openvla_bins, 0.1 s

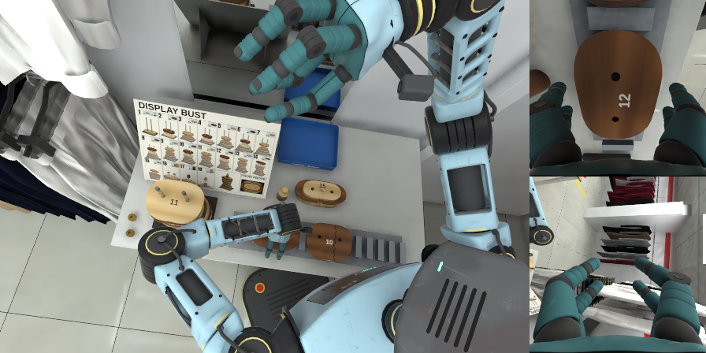R 0 -91 288, -88 48 1, -14 -23 -96, 44, tips 19 -30 131, 19 30 131, -19 30 131, -19 -30 131. L 36 182 962, -9 33 94, -13 93 -34, 112, tips 19 74 126, 19 -74 126, -19 -74 126, -19 74 126. Base. Camera 1006, 9 -33 -94

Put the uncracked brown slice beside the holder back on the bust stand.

128 128 128 128 128 128 103 128 128 128 128 128 128 128 128 128 128 128 128 128 128 128 128 128 128 248 128 128 128 128 128 128 128 128 128 128 128 128 128 128 128
